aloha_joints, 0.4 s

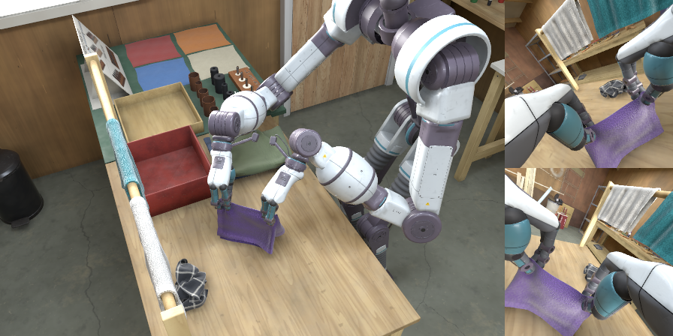R joints 53 20 -41 106 46 -67 -1, 666 90 141, 3 20 -98, 60 78 18, 1, tips 20 42 153, 29 64 155, 6 63 154. L joints 25 18 -25 134 -25 -105 61, 556 187 141, 20 4 -98, -73 -66 -18, 2, tips 20 -45 153, 27 -67 155, 6 -68 152. Torso joints 495. Base. Camera 868 1005 1221, -22 -67 -71, -94 35 -4
[0.433, 0.307, -0.441, 2.332, -0.439, -1.828, 1.057, 0.02, 0.020, -0.045, 0.153, 0.027, -0.067, 0.155, 0.006, -0.068, 0.152, 0.923, 0.356, -0.718, 1.848, 0.805, -1.172, -0.023, 0.01, 0.020, 0.042, 0.153, 0.029, 0.064, 0.155, 0.006, 0.063, 0.154, 0.495, 0.000, 0.000, 0.000]

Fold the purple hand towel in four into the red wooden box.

[0.539, 0.241, -0.471, 2.367, -0.497, -1.867, 0.900, 0.00, 0.024, -0.071, 0.143, 0.028, -0.047, 0.147, 0.006, -0.064, 0.150, 0.934, 0.402, -0.634, 1.948, 0.795, -1.191, 0.054, 0.00, 0.024, 0.072, 0.143, 0.029, 0.043, 0.147, 0.007, 0.055, 0.150, 0.495, 0.000, 0.000, 0.000]
